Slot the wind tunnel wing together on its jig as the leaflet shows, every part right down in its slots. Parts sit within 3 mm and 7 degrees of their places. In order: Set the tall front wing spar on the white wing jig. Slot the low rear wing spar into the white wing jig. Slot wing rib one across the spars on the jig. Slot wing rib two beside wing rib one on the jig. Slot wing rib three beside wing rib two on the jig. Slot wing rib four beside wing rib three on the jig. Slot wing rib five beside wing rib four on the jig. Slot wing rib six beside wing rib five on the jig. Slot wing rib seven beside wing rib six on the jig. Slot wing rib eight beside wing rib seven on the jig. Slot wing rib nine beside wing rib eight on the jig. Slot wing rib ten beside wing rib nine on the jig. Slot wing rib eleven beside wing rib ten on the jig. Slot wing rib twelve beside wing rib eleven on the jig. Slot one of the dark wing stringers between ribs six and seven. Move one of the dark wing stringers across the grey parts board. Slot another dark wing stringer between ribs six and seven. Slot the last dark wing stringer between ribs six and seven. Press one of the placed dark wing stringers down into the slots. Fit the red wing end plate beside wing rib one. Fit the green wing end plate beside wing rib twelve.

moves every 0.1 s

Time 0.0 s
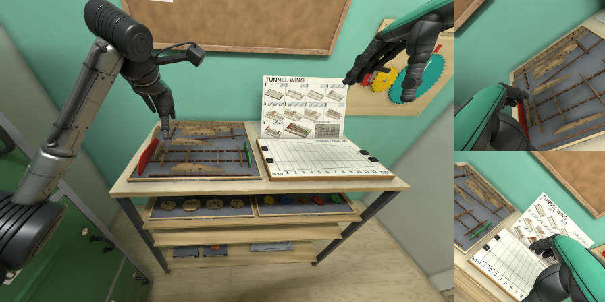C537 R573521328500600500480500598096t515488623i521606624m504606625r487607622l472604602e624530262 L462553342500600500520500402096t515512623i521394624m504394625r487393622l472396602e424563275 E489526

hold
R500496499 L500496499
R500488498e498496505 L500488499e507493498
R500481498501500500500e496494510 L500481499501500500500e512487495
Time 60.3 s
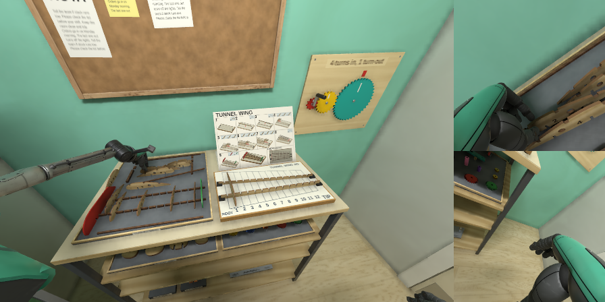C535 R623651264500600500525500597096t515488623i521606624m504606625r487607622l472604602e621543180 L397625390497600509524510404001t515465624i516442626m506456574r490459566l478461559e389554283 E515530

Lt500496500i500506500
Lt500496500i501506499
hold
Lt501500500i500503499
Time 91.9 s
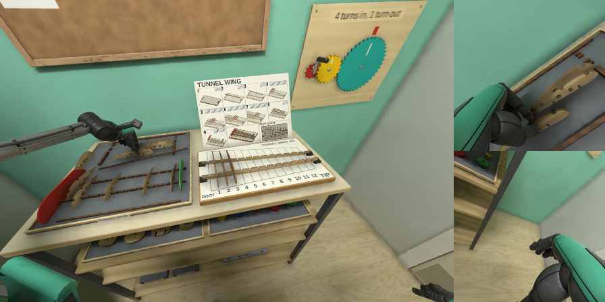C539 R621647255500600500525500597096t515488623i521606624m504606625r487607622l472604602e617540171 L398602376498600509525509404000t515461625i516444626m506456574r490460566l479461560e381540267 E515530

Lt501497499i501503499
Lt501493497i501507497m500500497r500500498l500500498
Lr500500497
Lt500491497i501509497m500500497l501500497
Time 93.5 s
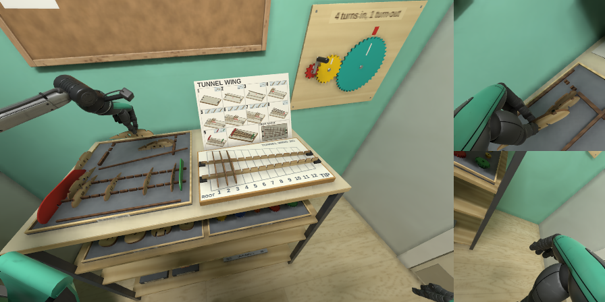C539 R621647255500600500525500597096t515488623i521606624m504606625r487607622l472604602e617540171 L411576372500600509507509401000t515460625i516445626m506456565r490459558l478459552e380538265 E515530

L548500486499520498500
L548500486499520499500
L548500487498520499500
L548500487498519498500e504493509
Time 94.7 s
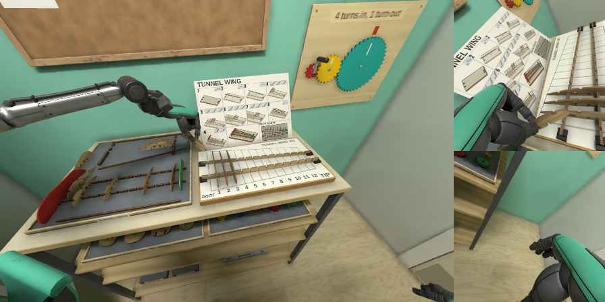C539 R621647255500600500525500597096t515488623i521606624m504606625r487607622l472604602e617539171 L471577356510599499431507428000t515460625i516445626m506456565r490457557l478459552e389530279 E515530

L548500486499520498500
L548500487499519498500
L548500487499519498500e525494524
L549500487499520498500e528494524
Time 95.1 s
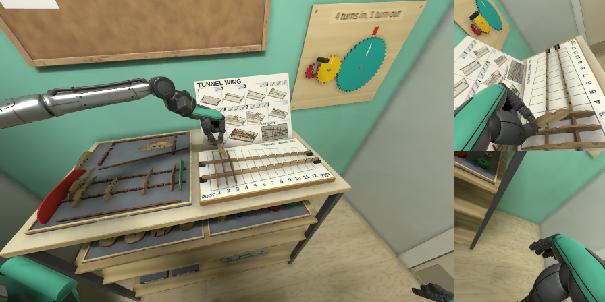C539 R621647255500600500525500597096t515488623i521606624m504606625r487607622l472604602e618540171 L491577351512599495414507450000t515460625i516445626m506456565r490457557l478459552e398528289 E515530

L549500486499520498500e531496524
L542510488499517498500
L531524491499512499500
L517533495500507499500
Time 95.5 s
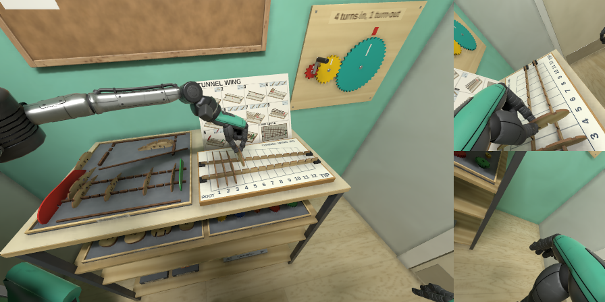C539 R621647255500600500525500597096t515488623i521606624m504606625r487607622l472604602e617540171 L506581347511599491405508469000t515460625i516445626m506456565r490457557l478459552e409529298 E515530

L506530498500503499500
L501520499
hold
L500502500
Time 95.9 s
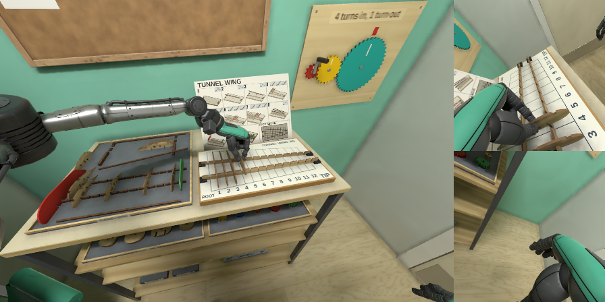C539 R621647255500600500525500597096t515488623i521606624m504606625r487607622l472604602e618540171 L508590346512599491405509471000t515460625i516445626m506456565r490457557l478459552e410533300 E515530

hold
hold
L499500500501500501500
L500502500501499503500
L501504500501499504500e505494502
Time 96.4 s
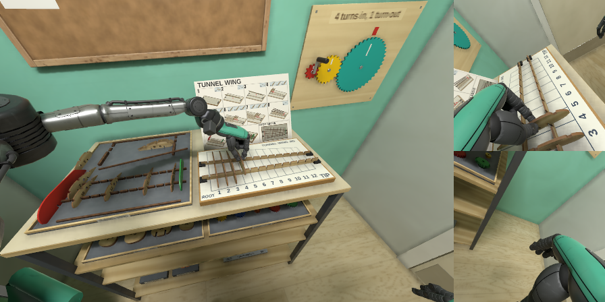C539 R621647255500600500525500597096t515488623i521606624m504606625r487607622l472604602e618540171 L508591346511599491405508471000t515460625i516445626m506456565r490457557l478459552e411532300 E515530

L501505500e503495501
L500505500501500501500
L500505499503500500500
L500505498504500500500
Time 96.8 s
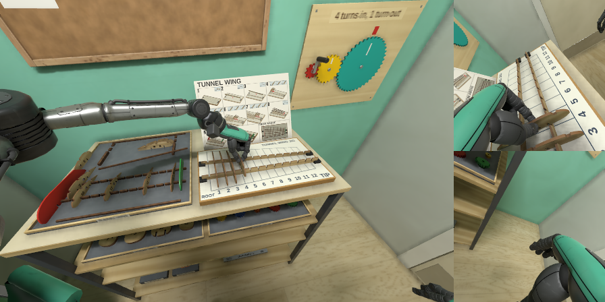C539 R621647255500600500525500597096t515488623i521606624m504606625r487607622l472604602e617539171 L508593346508599493405505471000t515460625i516445626m506456565r490457557l478459552e411531300 E515530

L500504498505500501500
L500504498505500501500
L500504498505500501500
L500504498504500500500
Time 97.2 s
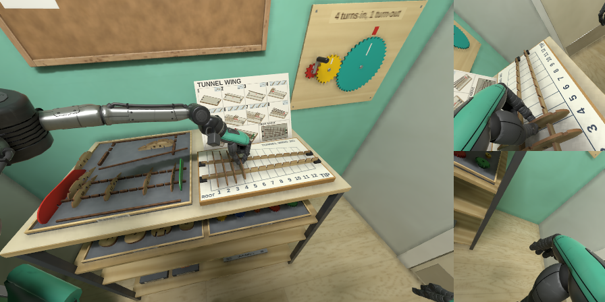C539 R621647255500600500525500597096t515488623i521606624m504606625r487607622l472604602e617539171 L508595346507600500405506471000t515460625i516445626m506456565r490457557l478459552e411530300 E515530

L500504499502500500500
L500505500
L500506500
L500504500
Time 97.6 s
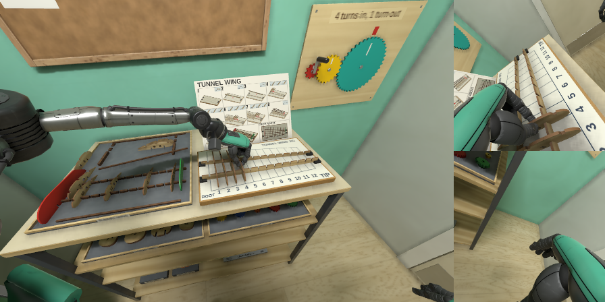C539 R621647255500600500525500597096t515488623i521606624m504606625r487607622l472604602e617539171 L508597345507600502404507471000t515460625i516445626m506456565r490457557l478459552e411531300 E515530

hold
L500500500
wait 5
Lt501495498i501504499
Lt500499500i500501500
Lt500501500i500499500
Lt500502500i500499500
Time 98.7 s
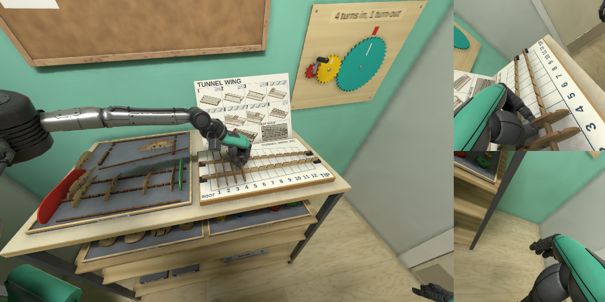C539 R621647255500600500525500597096t515488623i521606624m504606625r487607622l472604602e617539171 L508597346507600502405507471000t515461625i516444626m506456565r490457557l478459552e411531300 E515530

Lt500502500i500498500
Lt500503500i499497500
Lt500506500i499494500m500500502r500501502l500501502
Li499496499m500501505r500502504l500501504
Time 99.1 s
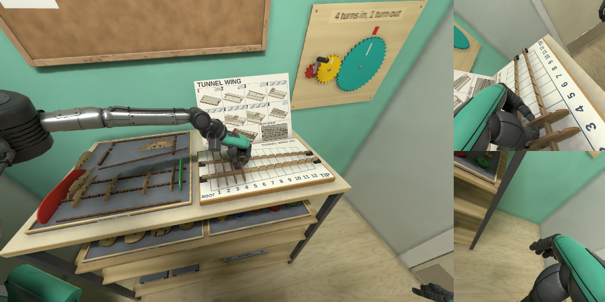C539 R621647255500600500525500597096t515488623i521606624m504606625r487607622l472604602e617539171 L508597346507600502405507471002t514465625i516440626m506456566r490458558l478459553e411531300 E515530

Lt501503499m500500504r500500504
Lm500499504r500500504l500500503
Lm500499503r500499503
Lr500500502l500500502
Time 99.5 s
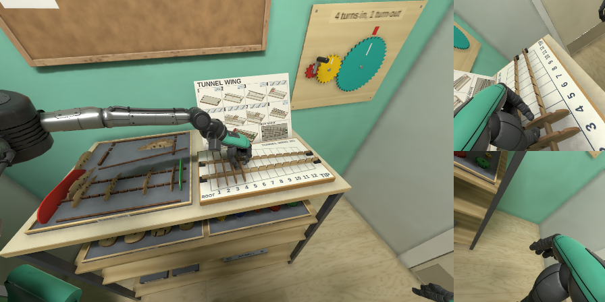C539 R621647255500600500525500597096t515488623i521606624m504606625r487607622l472604602e617539171 L508597346507600502405507471005t515467624i515439625m506456571r490458563l478460557e411531300 E515530

L501499500m500500502r500500502
Lm500500502
L501494500r500501501
L500484500r500501501l501501501
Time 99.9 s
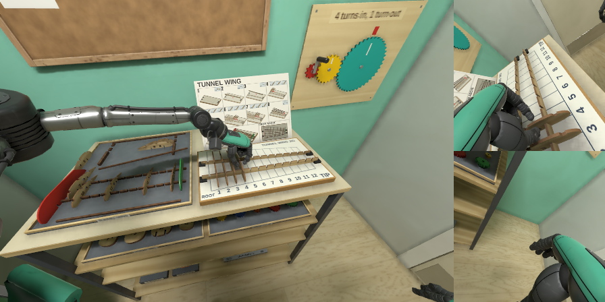C539 R621647255500600500525500597096t515488623i521606624m504606625r487607622l472604602e617539171 L509595346507600502405507471005t515467624i515439625m506456573r490459565l478460558e411530300 E515530

L495475501500497500500m500501501
L484471502500491500500r500501501
L473476503500486499500
L466487504499483498500
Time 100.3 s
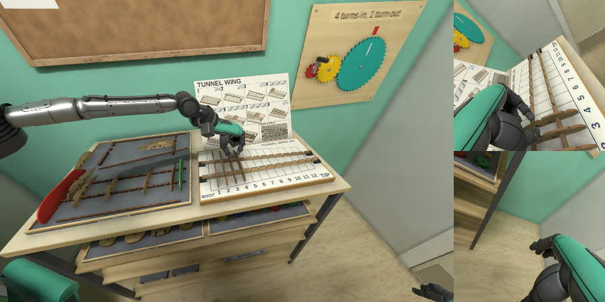C539 R621647255500600500525500597096t515488623i521606624m504606625r487607622l472604602e617539171 L501585347507600503410508458004t515467624i515439625m507457574r490460566l479461559e405527295 E515530

L464496504499481498500e474498478
L463500504499480499500e475500478
L464500504499480499500e477502478
L463500504499480499500
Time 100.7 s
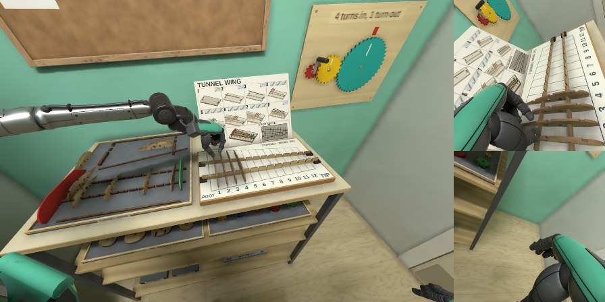C539 R621647255499600500525500597096t515488623i521606624m504606625r487607622l472604602e618539171 L486585348509600504425509434004t515467624i515439625m507457574r490460566l479461559e395528286 E515530

L463500505499480498500
L463500505499480498500
L464500505499480499500
L464499504499480499500
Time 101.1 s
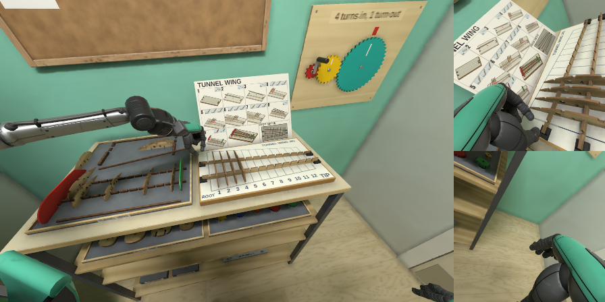C539 R621647255500600500525500597096t515488623i521606624m504606625r487607622l472604602e618539171 L471585350510599505448510415004t515467624i515439625m507457574r490460566l479461559e387532277 E515530

L464499504499480499500
L463500504499480499500
L463500505500481499500
L463500505500481499500
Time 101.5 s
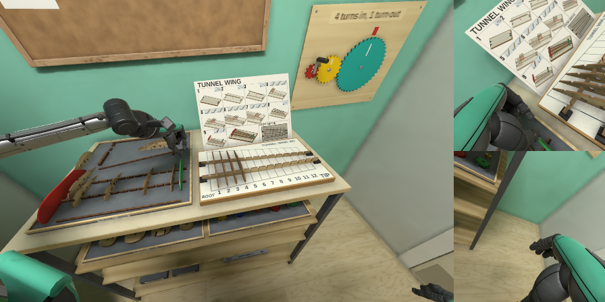C539 R621647255500600500525500597096t515488623i521606624m504606625r487607622l472604602e618539171 L456585352511599508474510404004t515467624i515439625m507457574r490460566l479461559e381537268 E515530

L463500504499480499500
L464500504499480499500
L464500504500480499500
L464500504500480499500
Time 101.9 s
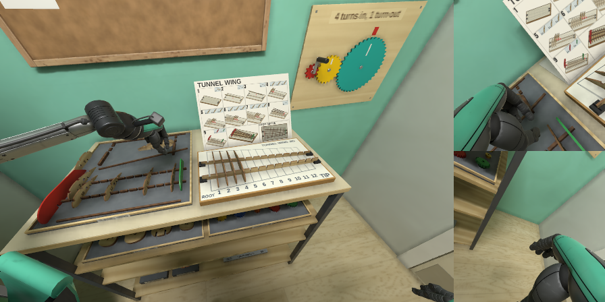C539 R621647255500600500525500597096t515488623i521606624m504606625r487607622l472604602e618539171 L440585353510599510502510401004t515467624i515439625m507457574r490460566l479461559e378541261 E515530

L463500504500480499500
L463499505500480499500
L464500505500480499500e499508491
L464500504501480499500
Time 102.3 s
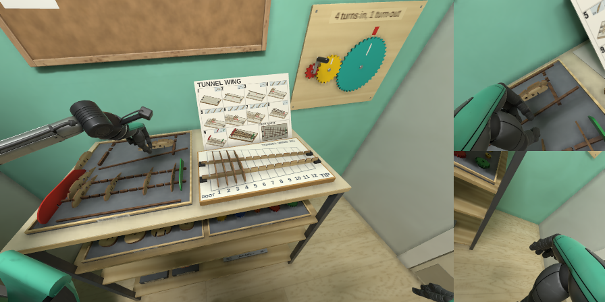C539 R621647255500600500525500597096t515488623i521606624m504606625r487607622l472604602e617539171 L425585355509599513530510405004t515467624i515439625m507457574r490460566l479461559e377543257 E515530

L464500504501480499500
L464499504500480499500
L464499505501480499500
L464499505501480499500
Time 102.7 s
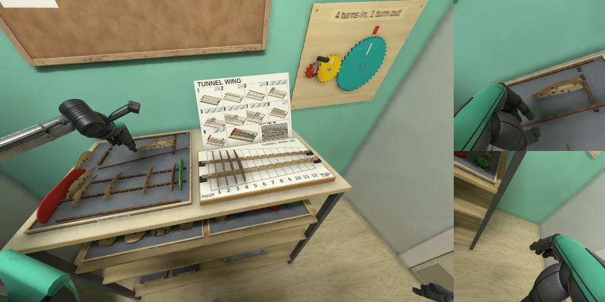C540 R621647255500600500525500597096t515488623i521606624m504606625r487607622l472604602e617539171 L410585357507598517556510418004t515467624i515439625m507457574r490460566l479461559e377545255 E515530

L464500504501480499500
L464500504501480499500
L464500504502480500500
L464499505502480500500
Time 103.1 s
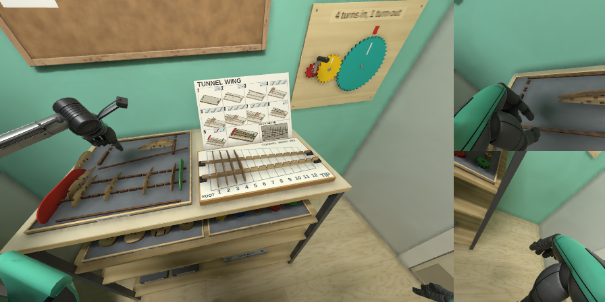C540 R621647255500600500525500597096t515488623i521606624m504606625r487607622l472604602e617539171 L395585358503598520577511437004t515467624i515439625m507457574r490460566l479461559e377544255 E515530

L464500505501480500500
L464500504501480499500
L465500504502480499500
L465499504502480500500
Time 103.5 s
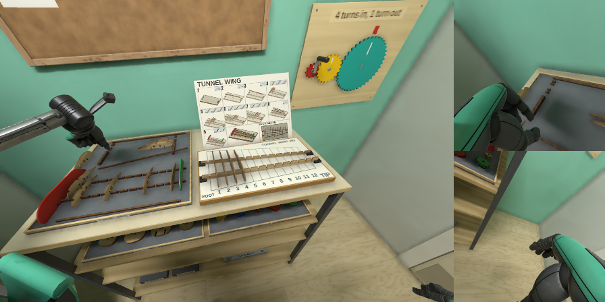C540 R621647255500600500525500597096t515488623i521606624m504606625r487607622l472604602e617539171 L380585360498597523592510462004t515467624i515439625m507457574r490460566l479461559e377543257 E515530

L464499504502480500500
L464499505502480500500
L464500505502480499500
L465500505501480499500
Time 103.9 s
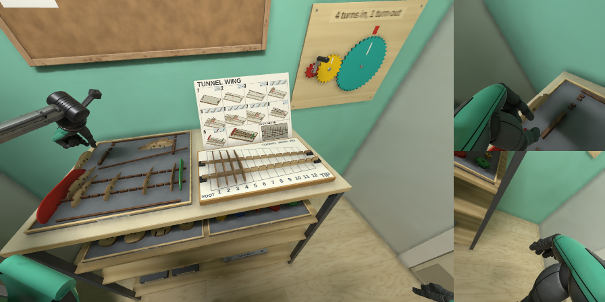C540 R621647255500600500525500597096t515488623i521606624m504606625r487607622l472604602e617539171 L364585362493597524599510490004t515467624i515439625m507457574r490460566l479461559e379541262 E515530

L465500504501480500500e507490518
L465499505502480500500e508488519
L465501505502481500500e510489521
L467506504502482500500
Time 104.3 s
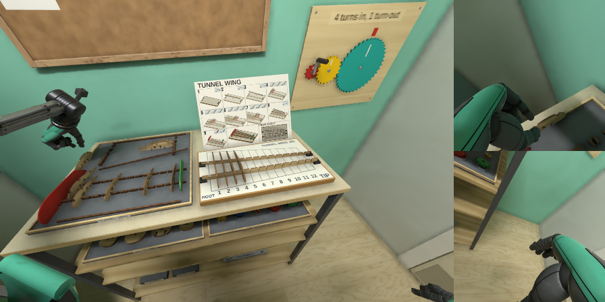C539 R621647255500600500525500597096t515488623i521606624m504606625r487607622l472604602e618540172 L350586364487597523598509518004t515467624i515439625m507457574r490460566l479461559e383537271 E515530

L474512504501485500500
L484518502501491500500
L493518501501496500500
L498510499
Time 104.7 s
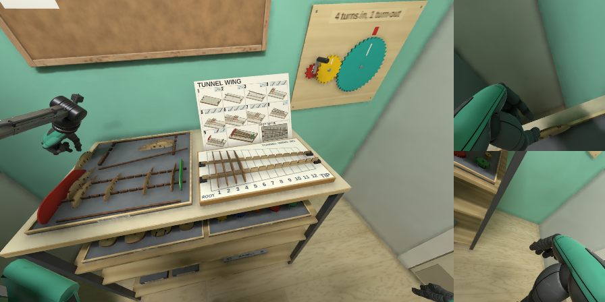C539 R621647255500600500525500597096t515488623i521606624m504606625r487607622l472604602e618539171 L344593364485596522595508530004t515467624i515439625m507457574r490460566l479461559e386536277 E515530

hold
hold
hold
L501507499499500500500
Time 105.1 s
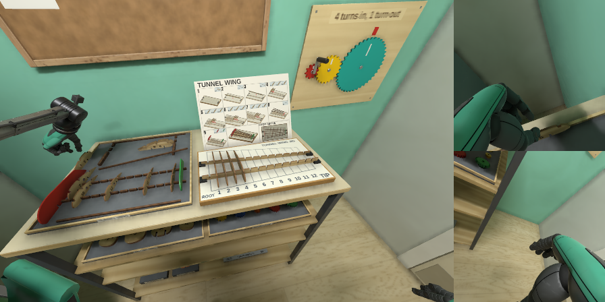C539 R621647255500600500525500597096t515488623i521606624m504606625r487607622l472604602e618539171 L344593364485596522595508530004t515467624i515439625m507457574r490460566l479461559e386537277 E515530

L501515498
L501520498499500500500
L501519499499500500500
L500516500
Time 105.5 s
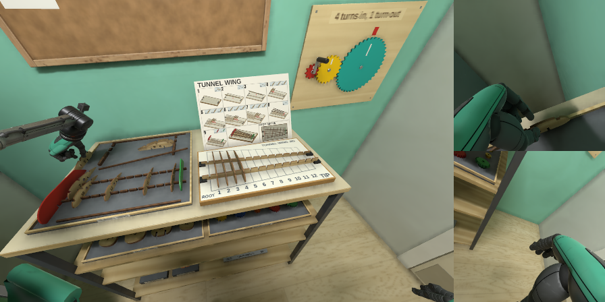C539 R621647255500600500525500597096t515488623i521606624m504606625r487607622l472604602e618539171 L344601363485597521595509529004t515467624i515439625m507457574r490460566l479461559e387538278 E515530

L500511500
L500505500
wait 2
Lt500498500i500501500
L500500500t500496500i501503500
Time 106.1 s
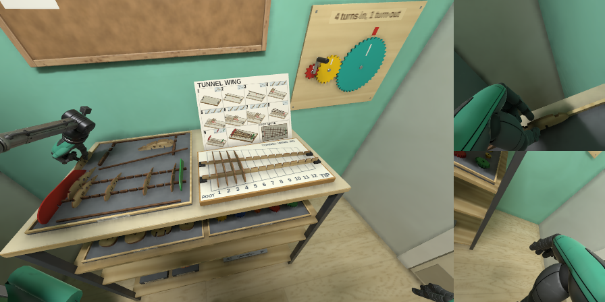C539 R621647255500600500525500597096t515488623i521606624m504606625r487607622l472604602e618539171 L344603363485597521595509529004t515467624i516439625m507457574r490460566l479461559e387539279 E515530

hold
Lt499496500i500503500
Lt500496500i500503500
Lt500496500
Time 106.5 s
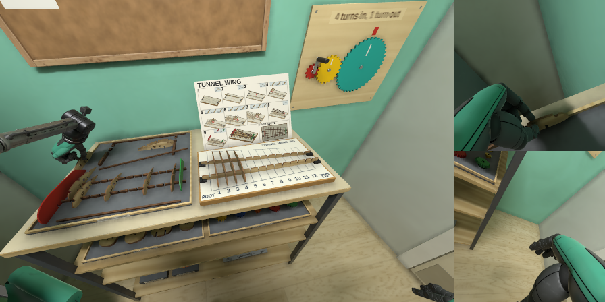C539 R621647255500600500525500597096t515488623i521606624m504606625r487607622l472604602e618539171 L344603363485597521595509529000t515462624i516443625m507457574r490460566l479461559e387539279 E515530

Lt500496500i500503500
Li500504500
Lt500497499i500503499
Lt501494497i501506497m500500497r500500497l500500498
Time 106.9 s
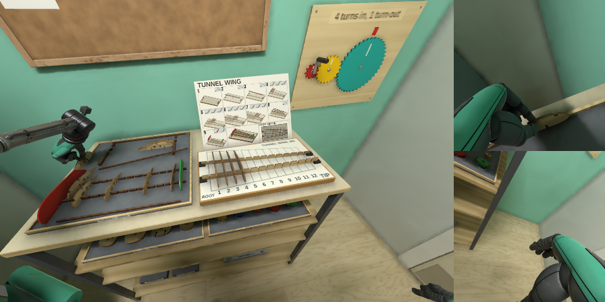C539 R621647255500600500525500597096t515488623i521606624m504606625r487607622l472604602e618539171 L344603363485597521595509529000t515460625i516444626m507457574r490460566l479461559e387539279 E515530

hold
Lt501492498i501507498m500500497r500500497l501500497
Lm500500497r500500497
Lm500500497r500500497l501499498
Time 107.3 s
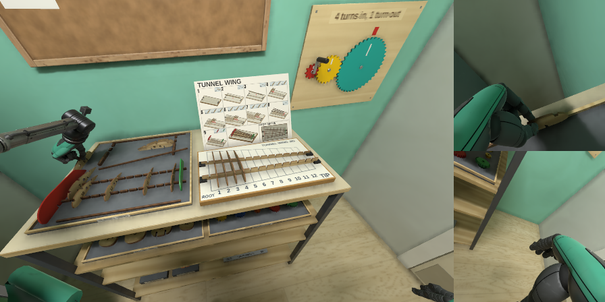C539 R621647255500600500525500597096t515488623i521606624m504606625r487607622l472604602e618539171 L344603363485597521595509529000t515459624i516445625m507457571r490460562l479461556e387539279 E515530

Lm500500497r500500497l500500498
L500498499
L500489499m500500497r500499498l500500498
L500476500
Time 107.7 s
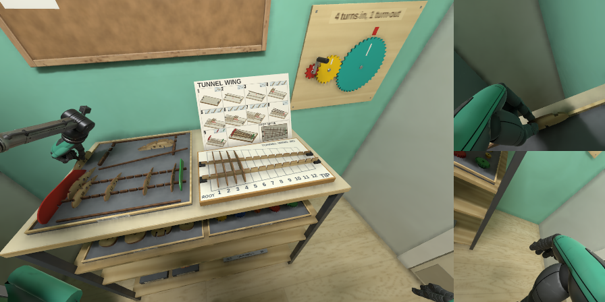C539 R621647255500600500525500597096t515488623i521606624m504606625r487607622l472604602e618539171 L344601363485597521595509529000t515459624i516444625m507456568r490460559l479460554e387539278 E515530

L500462500
L502453499500501500500m500499498r499499499l500499499
L509452498500505500500
L518458498500509500500
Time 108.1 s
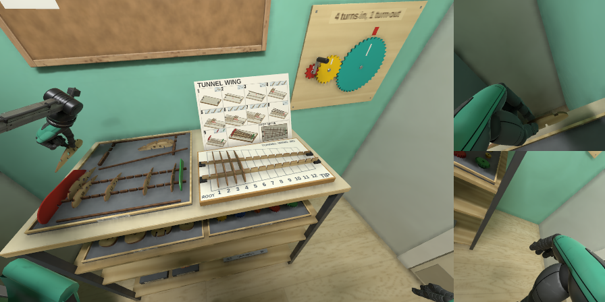C539 R621647255500600500525500597096t515488623i521606624m504606625r487607622l472604602e618539171 L346584363486597521596508527000t515459624i516444625m507455565r490459558l478459553e385536274 E515530

L527475497500514500500
L533490496501518500500
L536499495501520500500
L536500496501520500500
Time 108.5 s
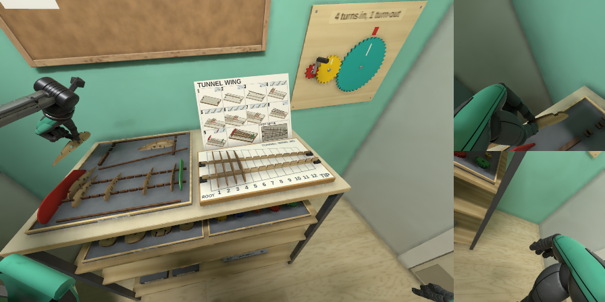C539 R621647255500600500525500597096t515488623i521606624m504606625r487607622l472604602e618539171 L358577362491596525600509504000t515459624i516444625m507455565r490458558l478459553e380538266 E515530

L536500496500520499500
L537500496500520499500
L537501496500520499500
L536501496501520499500e497510486
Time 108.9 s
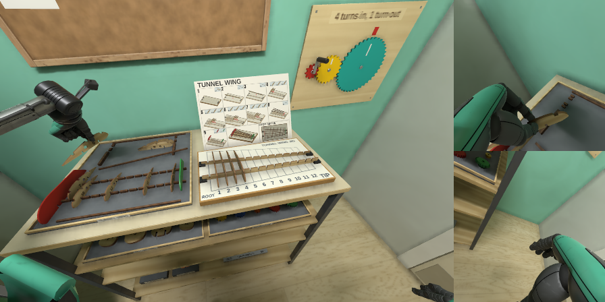C539 R621647255500600500525500597096t515488623i521606624m504606625r487607622l472604602e618539171 L374577361498596527597508476000t515459624i516444625m507455565r490458558l478459553e378542259 E515530

L536500496501520499500e498511486
L536500496501520499500e497510489
L537499497501520499500
L536502496500520499500
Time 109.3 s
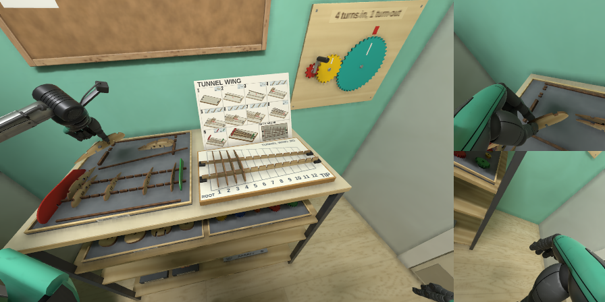C540 R621647255500600500525500597096t515488623i521606624m504606625r487607622l472604602e617539171 L389577359507596528586508450000t515459624i516444625m507455565r490458558l478459553e376545254 E515530

L536500496500520499500
L536500496500519499500
L536499496501519499500
L536500496501520500500
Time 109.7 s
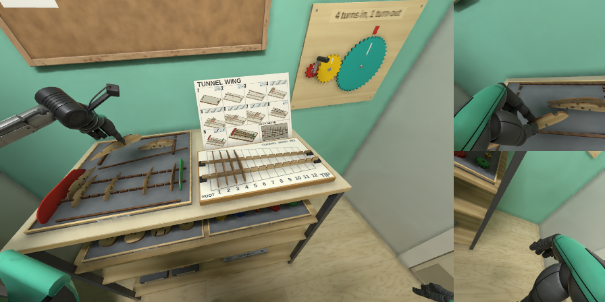C540 R621647255500600500525500597096t515488623i521606624m504606625r487607622l472604602e617539171 L403577358514596525571508430000t515459624i516444625m507455565r490458558l478459553e376546252 E515530

L536500496500520500500
L537500497500520499500
L537499497500520499500e502503503
L536500497500520499500e501501505
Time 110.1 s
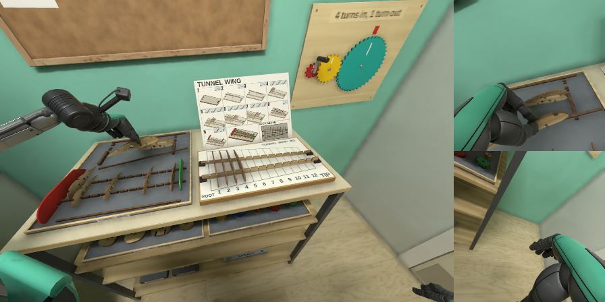C539 R621647255500600500525500597096t515488623i521606624m504606625r487607622l472604602e617539171 L420577356522596520546508411000t515459624i516444625m507455565r490458558l478459553e376546253 E515530

L536499497501520499500
L537501496500520499500
L537500497500520499500
L537500497500520499500
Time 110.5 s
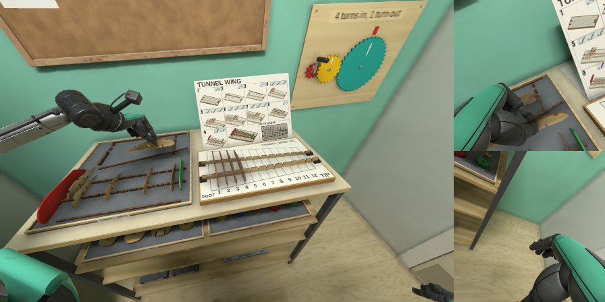C539 R621647255500600500525500597096t515488623i521606624m504606625r487607622l472604602e618539171 L436577355528595513519508402000t515459624i516444625m507455565r490458558l478459553e377544256 E515530

L536500497500519498500
L536500497500520498500
L536499497500520499500
L537499497500520499500
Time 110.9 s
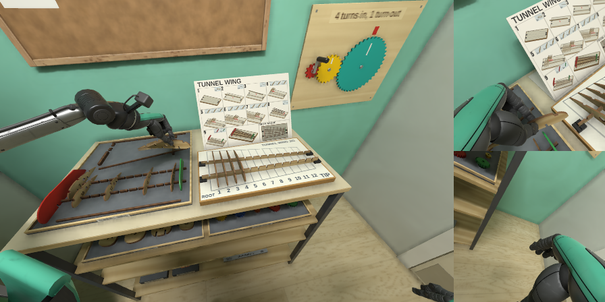C539 R621647255500600500525500597096t515488623i521606624m504606625r487607622l472604602e618539171 L451577354532595505491508401000t515459624i516444625m507455565r490458558l478459553e379540262 E515530

L537500497500519499500
L537500498500519499500
L537500498499520499500e513485524
L538500497499520499500e515485524
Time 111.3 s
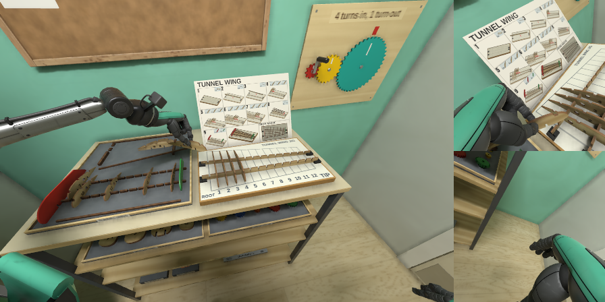C539 R621647255500600500525500597096t515488623i521606624m504606625r487607622l472604602e618540171 L467578353532594495463508407000t515459624i516444625m507455565r490458558l478459553e383535272 E515530

L538499497500520499500e518485523
L537500496500519499500e520488525
L537499497500519499500
L537500497499520499500
